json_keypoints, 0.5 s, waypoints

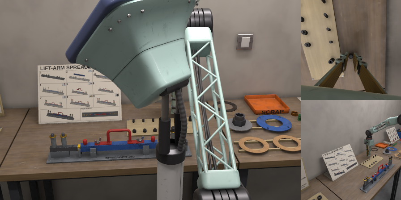R 870 -451 30, 1 0 -100, 74 -67 1, 20. Base. Camera -490 549 869, 77 -48 -42, -53 -85 0
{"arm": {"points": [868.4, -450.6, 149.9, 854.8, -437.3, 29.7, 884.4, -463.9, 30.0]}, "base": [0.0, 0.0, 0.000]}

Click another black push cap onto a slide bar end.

{"arm": {"points": [848.4, -279.0, 202.0, 840.5, -274.0, 81.9, 857.9, -284.0, 82.1]}}
